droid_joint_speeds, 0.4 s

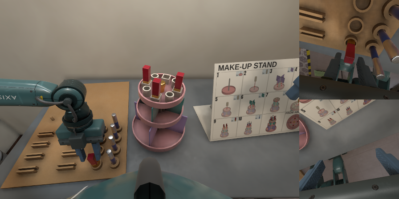R joints 137 80 -102 121 -64 115 -125, 302 -351 320, -1 -1 -100, -16 -99 1, 110. L joints 98 52 -112 128 -78 79 -102, 279 181 87, -30 -2 -95, 9 -100 -1, 34. Torso joints 318. Base. Camera 111 0 499, 71 0 -70, 0 -100 0

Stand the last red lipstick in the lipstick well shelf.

[0.00, 0.00, 0.00, 0.00, 0.00, 0.00, 0.00, 0.00, -0.10, -0.03, -0.05, -0.04, -0.11, -0.07, 0.00, 0.69, -0.001, 0.000, 0.000, 0.000]
